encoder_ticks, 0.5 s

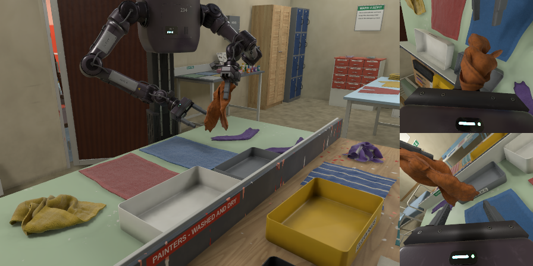R joints 11 44 -85 106 40 -13 -115, 387 -23 187, 77 52 -37, 28 -80 -52, 80. L joints 35 35 -42 108 -76 -38 163, 487 60 296, 32 -37 -87, -48 73 -49, 8. Torso joints 945. Base. Camera 1564 -671 562, -83 46 -31, 49 87 0
2174,2552,1078,3260,2502,1899,738,80,2449,2445,1574,3277,1181,1619,3905,8,945,0,0,2048

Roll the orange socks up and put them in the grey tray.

2216,2562,1038,3271,2500,1863,520,80,2474,2471,1555,3309,1194,1633,3936,5,945,0,0,2048
